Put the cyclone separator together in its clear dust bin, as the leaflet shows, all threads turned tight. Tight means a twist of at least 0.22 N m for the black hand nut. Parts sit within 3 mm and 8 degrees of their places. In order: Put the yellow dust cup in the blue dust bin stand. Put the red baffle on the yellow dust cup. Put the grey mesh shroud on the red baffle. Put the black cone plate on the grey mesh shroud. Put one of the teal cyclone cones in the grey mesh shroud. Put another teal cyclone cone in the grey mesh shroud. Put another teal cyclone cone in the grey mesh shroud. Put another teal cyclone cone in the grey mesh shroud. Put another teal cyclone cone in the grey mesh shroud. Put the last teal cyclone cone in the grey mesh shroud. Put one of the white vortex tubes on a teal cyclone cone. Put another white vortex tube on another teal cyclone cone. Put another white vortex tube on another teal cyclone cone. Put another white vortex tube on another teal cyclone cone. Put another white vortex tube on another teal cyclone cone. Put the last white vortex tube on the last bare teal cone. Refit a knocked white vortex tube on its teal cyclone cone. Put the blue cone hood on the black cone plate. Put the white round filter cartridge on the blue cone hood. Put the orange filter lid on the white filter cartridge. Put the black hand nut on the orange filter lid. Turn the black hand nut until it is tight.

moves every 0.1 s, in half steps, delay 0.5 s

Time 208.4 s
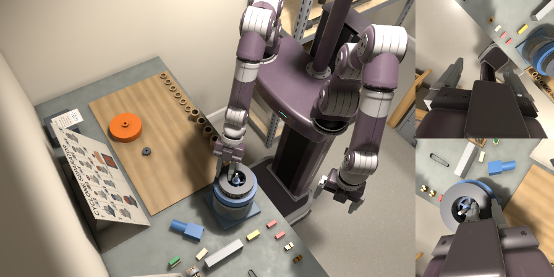C555 R516776404485588455405500532031e537666466 L596749369500600500410500544094e601639414

R499478502500498500500
R499460502
R494454509e507482537 Le500498500
R483462518501502498500
R457482538502510499500
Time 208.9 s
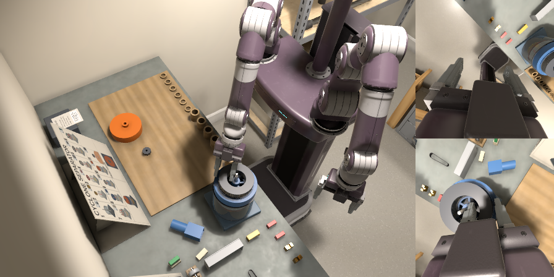C555 R516776404485588455405500532044e537666466 L596749369500600500410500544094e601639414

R433506559505520497500
R420524570507526498500
R416530575507526498500
R414534577507528498500
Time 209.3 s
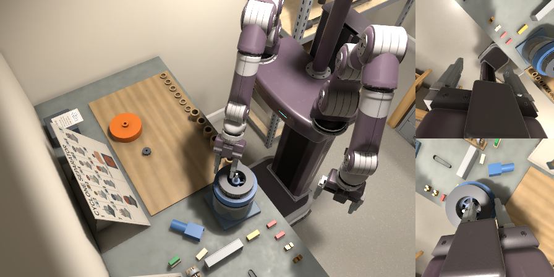C555 R516770405485588455405500531044e538663470 L596749369500600500410500544094e601639414

R413534579507528496500
R415534579507528496500
R415532579507530496500
R413532581505530495500
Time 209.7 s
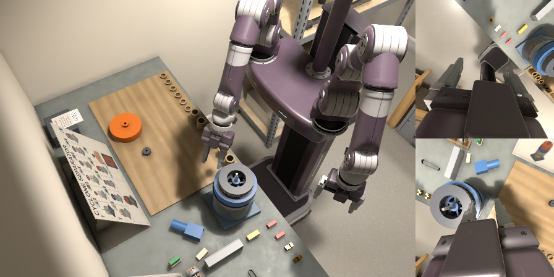C555 R504770415482590460409500542044e533662476 L596749369500600500410500544094e601639414

R413532581505530497500
R415532581505528497500
R419532580505528495500
R419532580505528495500
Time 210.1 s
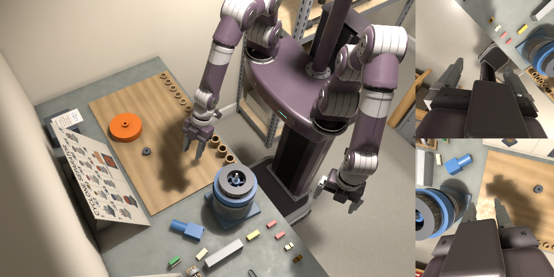C555 R487776429478592469419501559044e524665479 L596749369500600500410500544094e601639414

R420532578505528495500
R418532578505526495500
R418532576505526495500
R421530574505524495500
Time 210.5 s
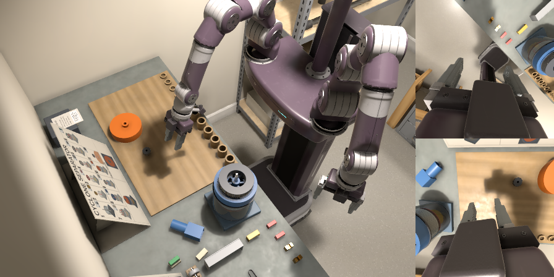C555 R469783444475594477433501575044e512670482 L596749369500600500410500544094e601639414

R423530575503524495500
R423530575503524495500
R421530574503522495500
R424530571503520495500
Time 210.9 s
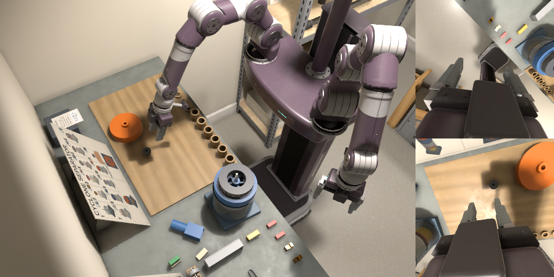C555 R452790460477596485449501586044e500677488 L596749369500600500410500544094e601639414

R431528565503518497500
R448520548502514499500
R469510531502508499500
R486504515502504501500
